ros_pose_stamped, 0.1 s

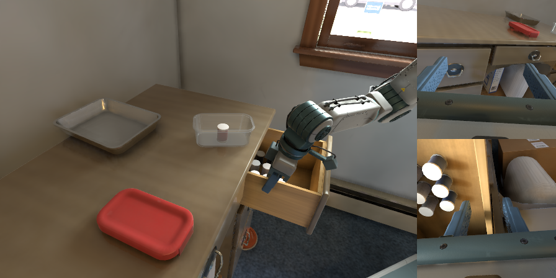R 400 -410 690, 18 -18 -97, 71 71 0, 45. L 744 184 803, 34 -94 -7, -93 -35 11, 110. Camera 721 -43 1155, -29 -76 -58, -94 35 2
right_pose: {position: {x: 0.4000, y: -0.4100, z: 0.6897}, orientation: {x: 0.380, y: 0.916, z: -0.049, w: 0.118}}
right_gripper: {position: 0.0449}
left_pose: {position: {x: 0.7444, y: 0.1844, z: 0.8029}, orientation: {x: 0.621, y: -0.387, z: 0.535, w: 0.421}}
left_gripper: {position: 0.1100}

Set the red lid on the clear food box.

right_pose: {position: {x: 0.4001, y: -0.4095, z: 0.6897}, orientation: {x: 0.379, y: 0.916, z: -0.050, w: 0.119}}
right_gripper: {position: 0.0534}
left_pose: {position: {x: 0.7444, y: 0.1844, z: 0.8028}, orientation: {x: 0.621, y: -0.387, z: 0.536, w: 0.421}}
